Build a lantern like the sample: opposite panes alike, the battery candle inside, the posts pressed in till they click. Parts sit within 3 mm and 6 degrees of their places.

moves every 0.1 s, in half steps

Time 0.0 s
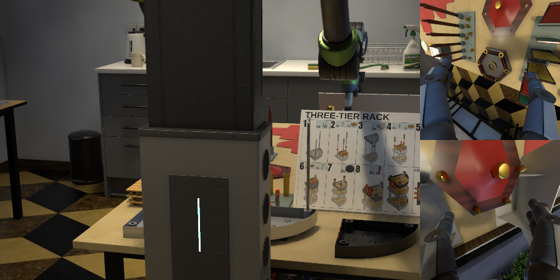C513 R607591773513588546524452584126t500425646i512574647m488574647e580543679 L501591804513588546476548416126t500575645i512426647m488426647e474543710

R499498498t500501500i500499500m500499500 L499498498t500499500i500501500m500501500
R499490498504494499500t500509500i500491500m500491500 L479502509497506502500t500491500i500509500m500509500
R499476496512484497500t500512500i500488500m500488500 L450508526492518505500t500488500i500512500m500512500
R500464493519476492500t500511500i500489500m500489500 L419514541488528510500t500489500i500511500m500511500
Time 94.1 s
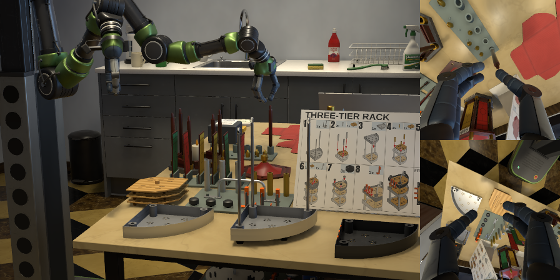C513 R430565723500600500478500598045t500469645i512531647m488531647e377567780 L550599870504600503584495554019t500518645i512482646m488482647e449552881

L532510524
hold
hold
L498498500
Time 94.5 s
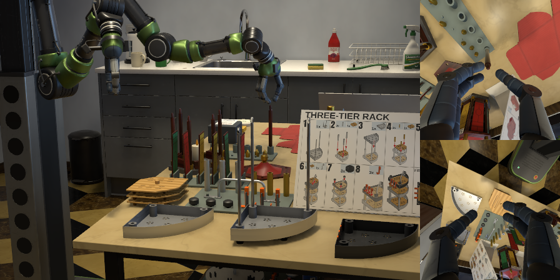C513 R430565723500600500478500598045t500469645i512531647m488531647e377567780 L553600872505600503584495554019t500518645i512482646m488482647e452550882

hold
hold
hold
L500540500
L500582500
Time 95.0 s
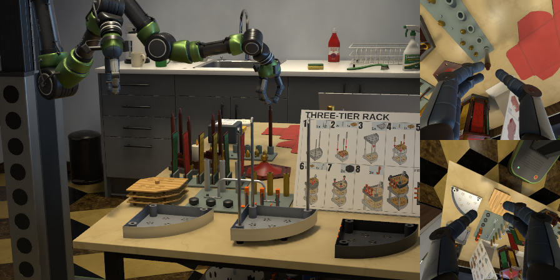C513 R430565723500600500478500598045t500469645i512531647m488531647e377567780 L554601872505600503584494554019t500518645i512482646m488482647e452550881

L498614500
L498620500
L496608501
L496588501
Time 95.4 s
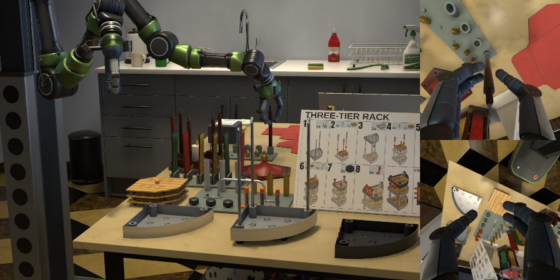C513 R430565723500600500478500598045t500469645i512531647m488531647e377567780 L554622872504600503584495554019t500518645i512482646m488482647e453549881

L496560501
L496536501t500496500i500503501m500504500
L496520501t500495500i500504501m500505500
Lt500495500i500504500m500505500
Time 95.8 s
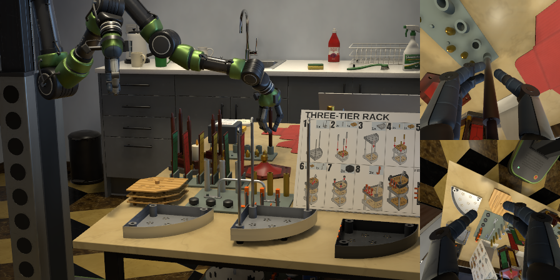C513 R430565723500600500478500598045t500469645i512531647m488531647e377567780 L554628872505600503584494554013t500515645i512485647m488486647e455547880

Lt500495500i500506500m500505500
Lt500498499i500503499m500502499
Lt500494498i500506498m500505498
Lt500490496i500508497m500508497
Lt500488495i500509497m500509497
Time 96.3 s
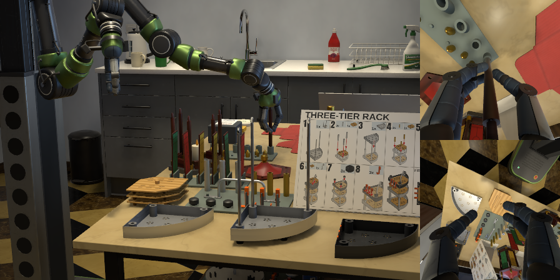C513 R430565723500600500478500598045t500469645i512531647m488531647e377567780 L554628872505600503584494554004t500511645i512489646m488491646e456547880

L496498501i500509497
L496482501t500489495
L496460501i500509496
L498434502t500491496i500508497m500504499
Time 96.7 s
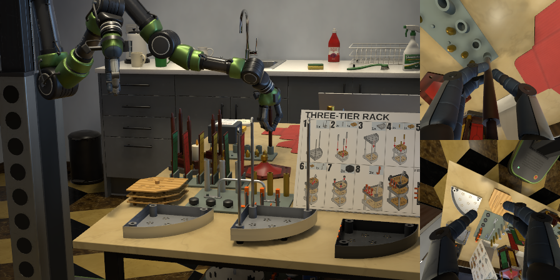C513 R430565723500600500478500598045t500469645i512531647m488531647e377567780 L554626872505600503584494554002t500510645i512490646m488493645e455548881

L496420501t500493497i500506498m500503499
L496436501
L498462500
hold
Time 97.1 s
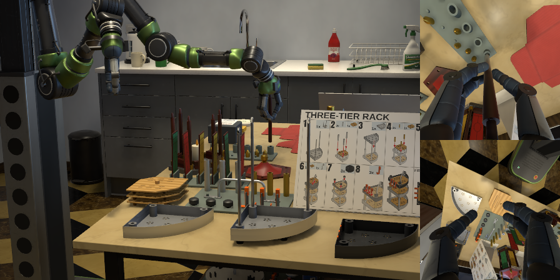C513 R430565723500600500478500598045t500469645i512531647m488531647e377567780 L553616872505600503584494554002t500510645i512489646m488492646e452550881

hold
hold
Lt500494498m500503499
L475496497
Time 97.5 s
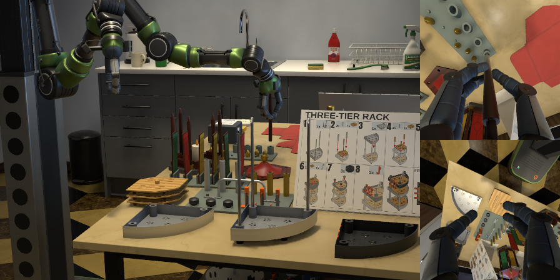C513 R430565723500600500478500598045t500469645i512531647m488531647e377567780 L554616872505600503584494554002t500510645i512489646m488492646e452550881

L436496487
L397496477i500506498m500502499
L371496471t500495498i500505498
L358496469t500494498
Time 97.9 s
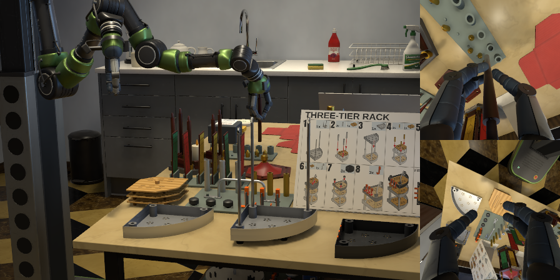C513 R430565723500600500478500598045t500469645i512531647m488531647e377567780 L541615869505600503584494554003t500510645i512489647m488492646e440558882

L354496470t500493497i500507497m500504498
L352496471
L352498471500500500500
L354500468m500503499
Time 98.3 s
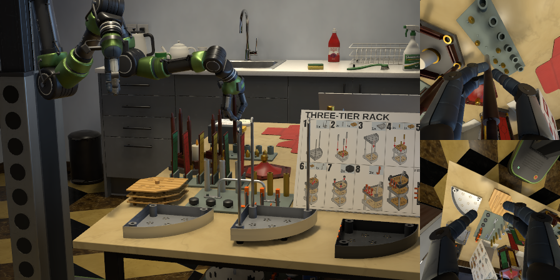C513 R430565723500600500478500598045t500469645i512531647m488531647e377567780 L520615864506600503584494554002t500510645i512489646m488492646e419565886

L358504467
L374506466
L397512467
L429514473
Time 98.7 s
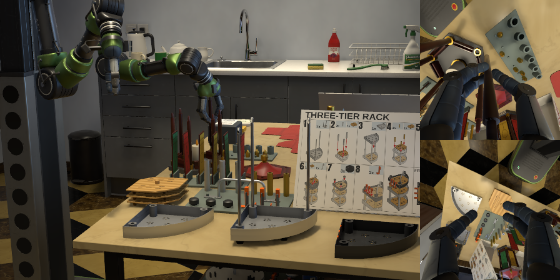C513 R430565723500600500478500598045t500469645i512531647m488531647e377567780 L496615858506600503584493554002t500510645i512489646m488492646e404568891

L462518484
L484516491
L494516499
L498512500
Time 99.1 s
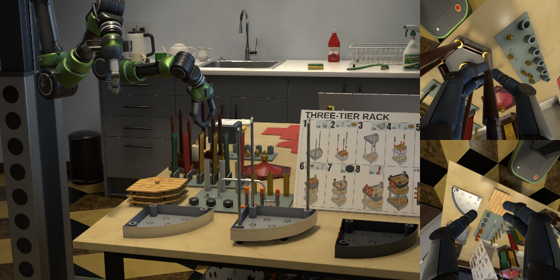C513 R430565723500600500478500598045t500469645i512531647m488531647e377567780 L491618856505600503584494554002t500510645i512489646m488492646e401568892

hold
L498504500
hold
L498502502
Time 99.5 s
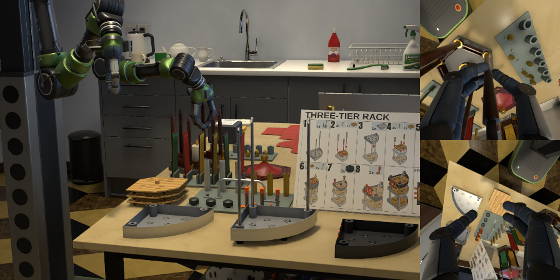C513 R430565723500600500478500598045t500469645i512531647m488531647e377567780 L491619856505600503584494554002t500510645i512489646m488492646e401568892

hold
L498500502
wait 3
L498500500
L498504500
L498508502
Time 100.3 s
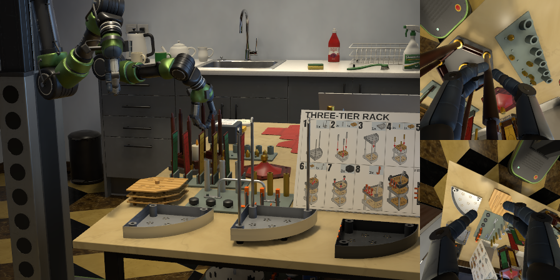C513 R430565723500600500478500598045t500469645i512531647m488531647e377567780 L491620856505600503584494554002t500510645i512489646m488492646e401568892

L498510502
L498512502
L498512500
L498512500
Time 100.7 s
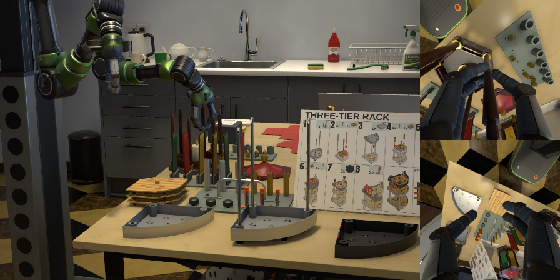C513 R430565723500600500478500598045t500469645i512531647m488531647e377567780 L491622856505600503584494554002t500510645i512489646m488492646e401568892

L498514500t500495498i500505498
L498514502t500496499m500502500
L498514502m500502499
L498512502
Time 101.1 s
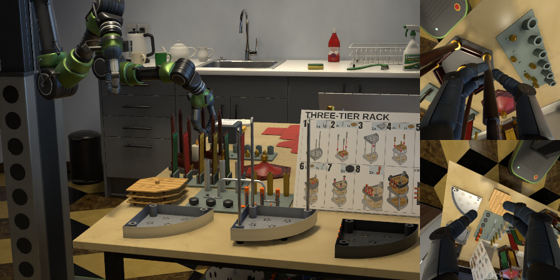C513 R430565723500600500478500598045t500469645i512531647m488531647e377567780 L491624856505600503584494554003t500510645i512489646m488492646e401568892

L498512502t500496498i500504499m500501499
L498512502t500497499i500503499
L498516502m500501500
L498520502t500496498i500505498m500502499
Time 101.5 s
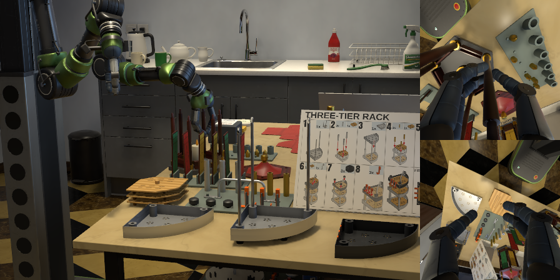C513 R430565723500600500478500598045t500469645i512531647m488531647e377567780 L491625856506600503584494554003t500510645i512489646m488492645e401568892

L498524502t500494497m500503499
L498526502i500505498
L498498502t500492497i500507498m500504499
hold
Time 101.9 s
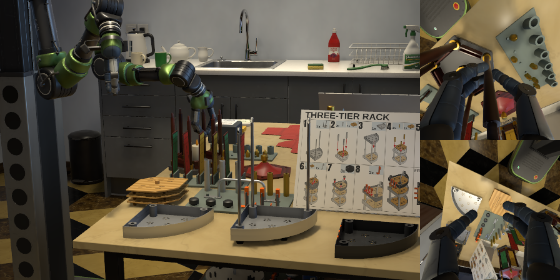C513 R430565723500600500478500598045t500469645i512531647m488531647e377567780 L491626856506600503584494554002t500510645i512489646m488492645e402568892

hold
hold
hold
hold
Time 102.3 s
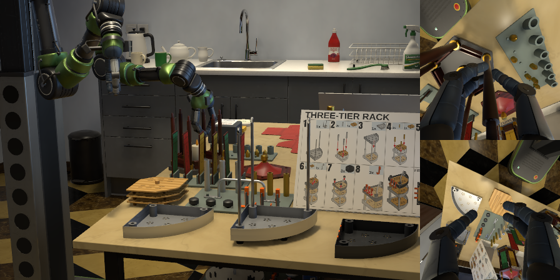C513 R430565723500600500478500598045t500469645i512531647m488531647e377567780 L491625856505600503584494554002t500510645i512489647m488492646e401568892

L498496502t500495498i500505498m500503499
L498494502t500497498i500504498m500502499
Lt500498499i500503499m500501500
L498494502
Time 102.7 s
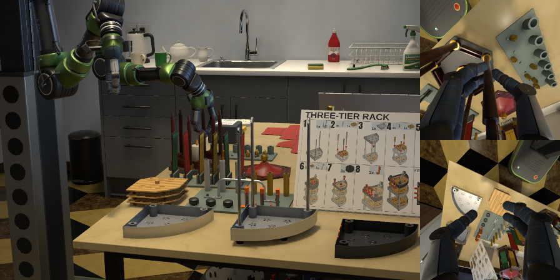C513 R430565723500600500478500598045t500469645i512531647m488531647e377567780 L491625856505600503584494554003t500510645i512489647m488491646e401568892

Lt500496499i500505498m500502499
Lt500495498m500504498
Li500506498
Lt500496498i500505498m500503498
Lt500498499i500502499m500501499
L498494502t500500501i500499500m500500501
Lt500502500i500498500m500499500
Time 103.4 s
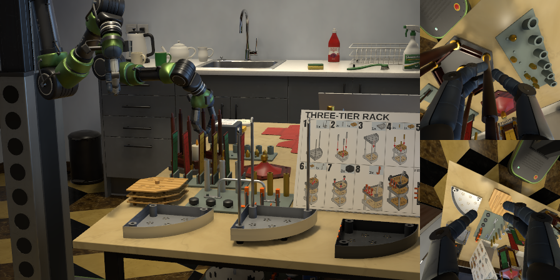C513 R430565723500600500478500598045t500469645i512531647m488531647e377567780 L491625856505600503584494554005t500511646i512487647m488490647e401568892

Lt500503500i500497500m500497500
Lt500504500i500497500m500496500
Lt500506500i500495500m500493500
Lt500505500i500497500m500493500
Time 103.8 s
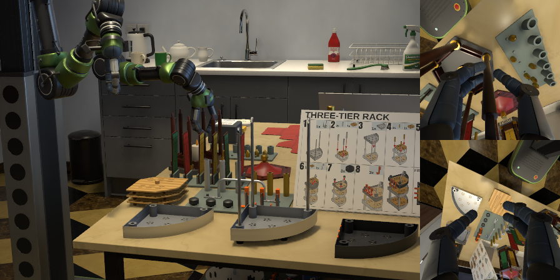C513 R430565723500600500478500598045t500469645i512531647m488531647e377567780 L491624856505600503584494554015t500516645i512483647m488485647e401568892

L498500500t500504500m500496500
Lm500499500
hold
hold
L498500500i500500499
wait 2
R498494502 L498494500
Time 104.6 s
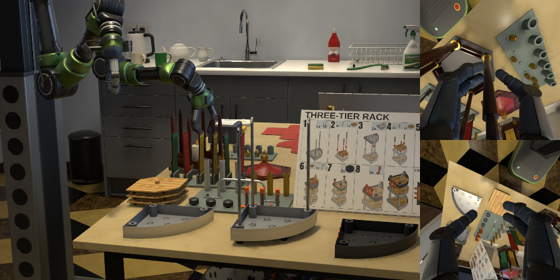C513 R430565723500600500478500598045t500469645i512531647m488531647e377567780 L491625856505600503584494554019t500519646i512483646m488482647e401568892

R498480502e500482500 L498482500e500482500
R498462500e500464500 L498462500e500464500
R498446500e502448498 L498446500e500448500
R496438501e503444497 L497438503e500444500
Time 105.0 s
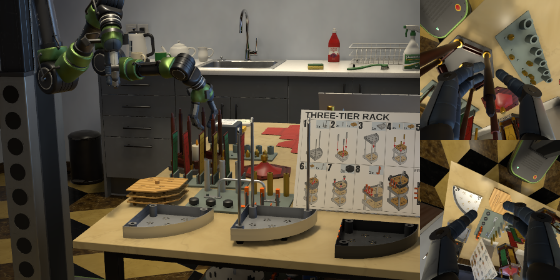C513 R430558723500600500478500598045t500469645i512531647m488531647e377563780 L491618856505600503584494554019t500519646i512483646m488482647e401564892

R497440503e503444497 L497440503e500444500
R498450502e497446503 L498450502e500446500
R498468502e495462505 Le500460500
hold
